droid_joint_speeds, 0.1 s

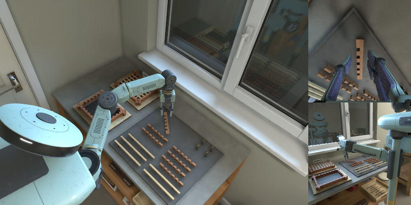R joints -51 102 96 62 66 95 -68, 809 186 63, -10 -16 -98, 85 -53 0, 38. Torso joints 619. Base. Camera 141 -542 1250, 41 52 -75, 81 -58 4

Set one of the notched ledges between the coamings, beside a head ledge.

[-0.01, -0.06, 0.03, 0.03, 0.03, -0.07, 0.00, 0.68, 0.000, 0.000, 0.000, 0.00]
